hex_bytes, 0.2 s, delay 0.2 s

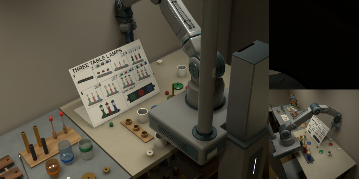R -90 902 1731, 8 100 -3, 32 1 95, 50. Base. Camera 1899, -4 57 82, 100 7 0

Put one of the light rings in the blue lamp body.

8277F992B7FA7F27C08C7800800800
